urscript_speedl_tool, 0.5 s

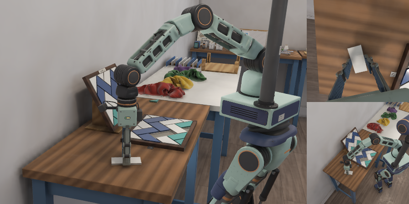R -72 526 1112, 1 100 -1, -13 1 99, 47. Base. Camera 554, 1 29 96, 100 -4 0

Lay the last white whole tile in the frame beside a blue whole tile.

speedl(in_tool([-0.021, 0.027, -0.048, 0.00, 0.02, -0.04]), a=5)
rq_move(178)
set_base([0.000, 0.000, 0.000])
